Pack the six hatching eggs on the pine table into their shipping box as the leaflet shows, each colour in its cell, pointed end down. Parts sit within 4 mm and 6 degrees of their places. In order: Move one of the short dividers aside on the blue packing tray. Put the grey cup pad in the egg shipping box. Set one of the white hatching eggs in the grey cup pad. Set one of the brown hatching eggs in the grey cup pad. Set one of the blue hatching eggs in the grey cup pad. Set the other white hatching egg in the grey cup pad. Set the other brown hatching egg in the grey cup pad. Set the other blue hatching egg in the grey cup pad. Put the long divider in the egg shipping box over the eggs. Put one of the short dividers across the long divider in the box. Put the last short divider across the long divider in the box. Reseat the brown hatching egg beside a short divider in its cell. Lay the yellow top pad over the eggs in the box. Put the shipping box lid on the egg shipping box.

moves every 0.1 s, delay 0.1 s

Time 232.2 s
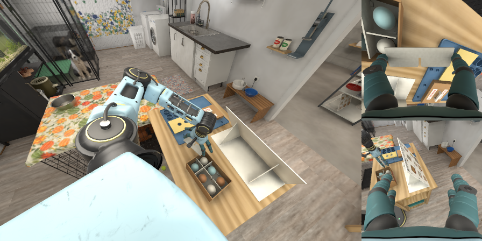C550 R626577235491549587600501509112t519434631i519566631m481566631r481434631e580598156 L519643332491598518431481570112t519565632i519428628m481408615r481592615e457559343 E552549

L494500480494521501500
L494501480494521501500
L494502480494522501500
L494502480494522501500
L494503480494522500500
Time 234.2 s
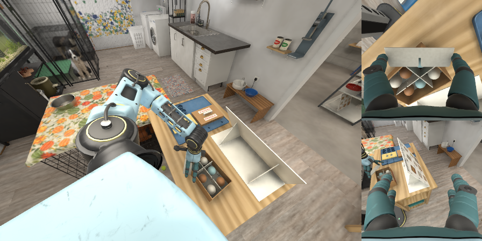C550 R626577236491549587600501509112t519434631i519566631m481566631r481434631e580598156 L513649308500600500519500598112t519565632i519428628m481408615r481592615e454560342 E552549

L499511499501501499500
L499510500
L499508500
L500507500
hold
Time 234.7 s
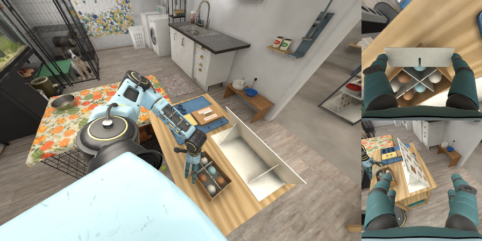C550 R626577236491549587600501509112t519434631i519566631m481566631r481434631e580598156 L513654308501600501519499598112t519565632i519428628m481408615r481592615e455562342 E552549

hold
hold
Lt500506497i500495497
Lt500511495i500492496
Lt500513494i500492496
Lt500507497i500494497
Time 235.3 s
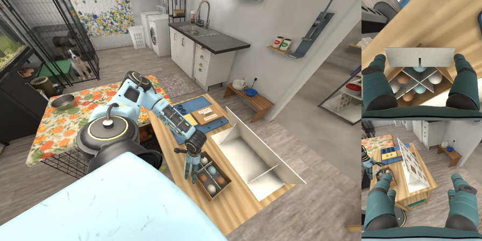C550 R626577236491549587600501509112t519434631i519566631m481566631r481434631e580598156 L513654308501600501519499598112t519572629i519423626m481408615r481592615e456562342 E552549

Lt499500500i500498499
hold
Li500501501
hold
Li500501500
Li500499499
Li500500499
hold
Li500501501
L499499499
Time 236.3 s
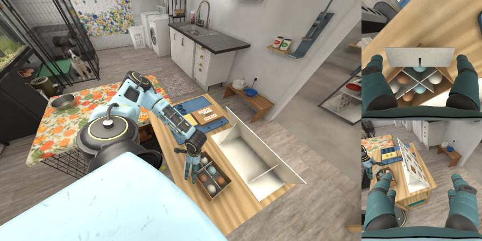C550 R626577236491549587600501509112t519434631i519566631m481566631r481434631e580598156 L513654308501600501519499598112t519574628i519420624m481408615r481592615e456562342 E552549

L499491499
L499483500
L499480500
L499483500
L499490499
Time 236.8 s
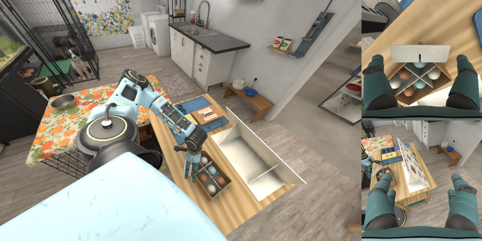C550 R626577236491549587600501509112t519434631i519566631m481566631r481434631e580598156 L513649308501600501519499598112t519574628i519420625m481408615r481592615e454561342 E552549

hold
hold
L499499500
hold
Lt500489503i500519506m500523514r500477514
L498499500499497498500t500480503i500525506m500538516r500462516
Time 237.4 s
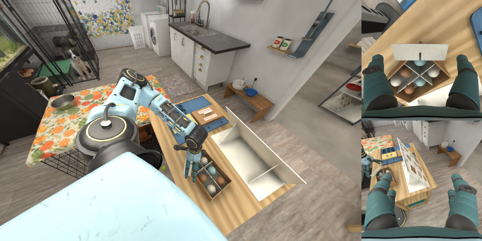C550 R626577236491549587600501509112t519434631i519566631m481566631r481434631e580598156 L513647308501600501519499598112t519574628i519421625m481409616r481591616e453560342 E552549

L497498501499495495500
L495497503498491491500t500487501i500515502m500521505r500478505
L494497504497488488500t500488500i500513500m500514501r500485501
L492497504495486486500t500488500i500512500m500512500r500487500
L491497503494485485500t500489500i500511500m500511500r500488500
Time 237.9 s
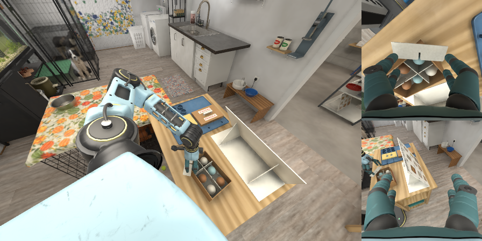C550 R626577236491549587600501509112t519434631i519566631m481566631r481434631e580598156 L512646309512599499508501600082t519548631i519450631m481448631r481551631e442559339 E552549

L491496503493484485500t500488500i500512500m500511500r500488500
L491497503492484485500t500488500i500512500m500512500r500488500
L490498503492484485500t500488500i500512500m500511500r500488500
L490499502491485485500t500488500i500512500m500512500r500488500
L490499501491485485500t500488500i500512500m500512500r500488500
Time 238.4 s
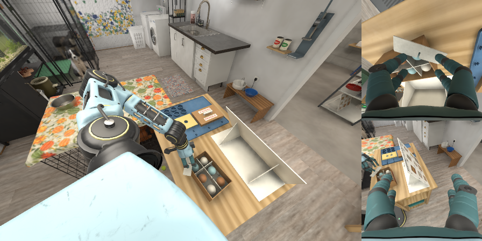C550 R626577236491549587600501509112t519434631i519566631m481566631r481434631e581598156 L510645311533594494487511599050t519531631i519465631m481463631r481535631e428556332 E552549

L490499501490486485500t500495500i500512500m500512500r500488500
L489500500489486486500t500495500i500506500m500512500r500490500
L489501500488487486500t500496500i500506500m500506500r500495500
L490502499488487486500t500499500i500501500r500499500
L490502499487487486500t500496499i500508498m500506498r500494498
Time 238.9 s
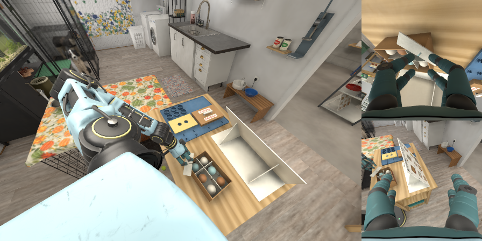C550 R626577236491549587600501509112t519434631i519566631m481566631r481434631e581598156 L506645311556582488470533589023t519519631i519480631m481479631r481520631e416551323 E552549

L491502499488488487500t500499500i500501500m500502500r500499500
L492502500489490489500t500495499i500507498m500508498r500493498
Re500500500 L493503500489491489500t500501501i500499501m500500501r500501501e514491513
L492503498487491488500t500501500
L491504498486490487500m500497501
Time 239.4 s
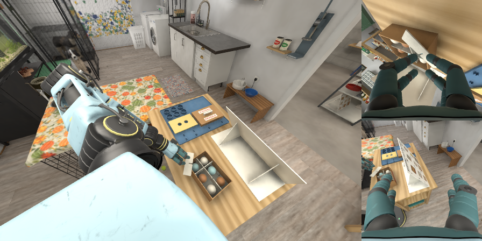C550 R626577236491549587600501509112t519434631i519566631m481566631r481434631e581598156 L503646311571569486464552578015t519516631i519485630m481485630r481516630e418547324 E552549

L490504497485490487500
L490504497484491487500i500499500
L491505497483492487500
L491505498483493487500
L492506499482493487500
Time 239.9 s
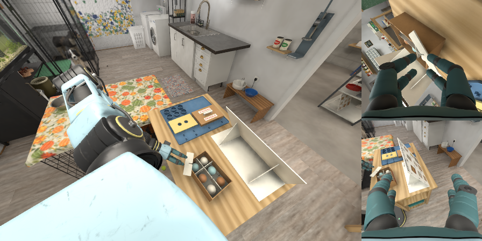C550 R626577236491549587600501509112t519434631i519566631m481566631r481434631e581598156 L500647310585550483467575557020t519518631i519482631m481482631r481518631e421551328 E552549

L492506499482493487500
L492506499482494487500
L492506499482495487500
L492506499482496487500
L493506500482497488500
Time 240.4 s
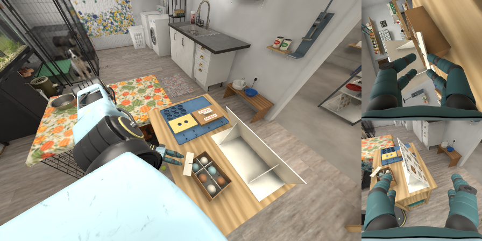C550 R626577236491549587600501509112t519434631i519566631m481566631r481434631e581598156 L496650310595525481481594529020t519518631i519482631m481482631r481518631e427564330 E552549

L494506500483497488500
L495506501485498489500
L496506501487499491500
L496505501490499493500
L496505502493499496500
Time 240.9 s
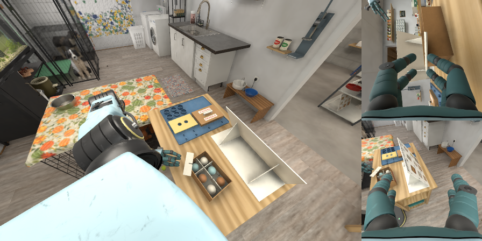C550 R626577236491549587600501509112t519434631i519566631m481566631r481434631e581598156 L494652311598504480497600505020t519518631i519482631m481482631r481518631e431575329 E552549

L497503502496500497500
L498502501498500499500
L499501500
hold
hold
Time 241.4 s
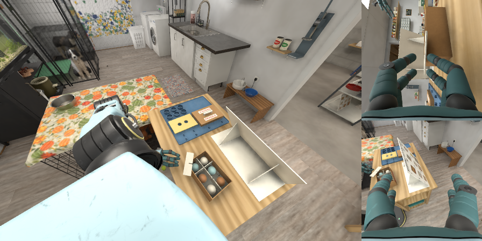C550 R626577236491549587600501509112t519434631i519566631m481566631r481434631e581598156 L493653311598500480500600499020t519518631i519482631m481482631r481518631e432578329 E552549

L505504498
L511509497
L517509495
L519505495
L518501495
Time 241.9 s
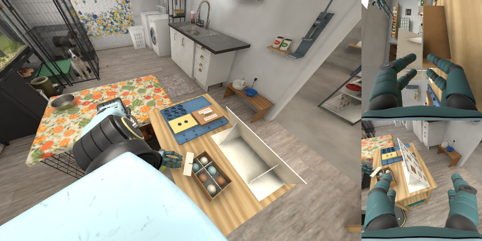C550 R626577236491549587600501509112t519434631i519566631m481566631r481434631e581598156 L498656310598500480500600499020t519518631i519482631m481482631r481518631e435581328 E552549

L515500496
L512500497
L509499498
L506499498
hold
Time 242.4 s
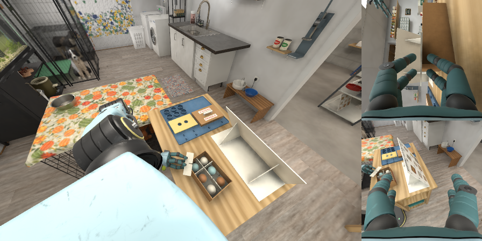C550 R626577236491549587600501509112t519434631i519566631m481566631r481434631e581598156 L504656309598500480500600499020t519518631i519482631m481482631r481518631e436581329 E552549

hold
hold
Lt500494501i500504500m500504500r500497501
Lt500495501i500503501m500503501
Lt500494501i500503501m500503501r500497501
Lt500494499i500503500m500504500r500496500
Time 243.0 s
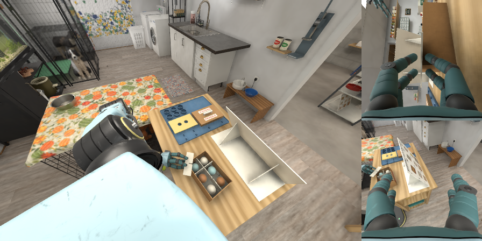C550 R626577236491549587600501509112t519434631i519566631m481566631r481434631e581598156 L504656309598500480500600499013t519513632i519484632m481484632r481516632e436581329 E552549

Li500505499m500505499r500495499
Li500505499m500505499r500495499
Lt500499500i500505499m500505499r500495499
hold
hold
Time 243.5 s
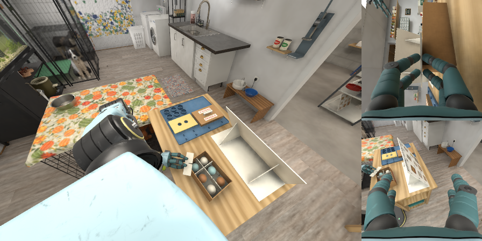C550 R626577236491549587600501509112t519434631i519566631m481566631r481434631e581598156 L504656309598500480500600499002t519508631i519490631m481490631r481510631e436581329 E552549

Li500503500
Li500504500m500502500
Lm500503500
Li500504500m500504500
Lt500497499i500506498m500506498r500497499
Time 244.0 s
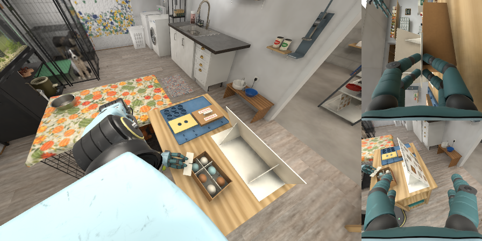C550 R626577236491549587600501509112t519434631i519566631m481566631r481434631e581598156 L504656309598500480500600499001t519508631i519492632m481491632r481509631e436581329 E552549

Lt500496498i500505498r500495498
Lt500494497i500503498m500504498r500494497
Lt500493496i500501498m500503498r500493497
Li500501499r500493497
Lt500494497i500503498m500502498r500493497
